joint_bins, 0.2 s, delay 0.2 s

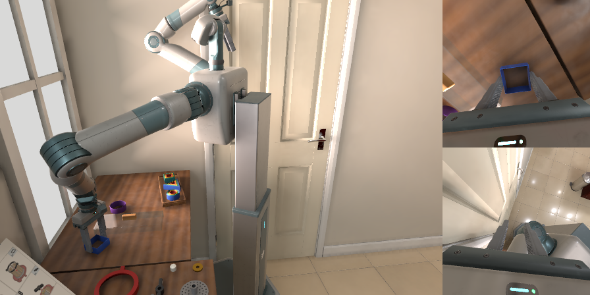R joints 114 -14 13 126 15 97 -16, 108 -313 736, -32 -27 -91, -63 77 0, 41. L joints 74 73 -122 111 -117 49 -129, 399 474 23, 1 0 -100, -2 100 0, 68. Torso joints 917. Base. Camera -437 1117 807, 36 -85 -38, -92 -39 -2

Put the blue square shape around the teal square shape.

128 128 128 128 128 128 128 83 137 134 135 145 132 146 138 125 128 128 128 128
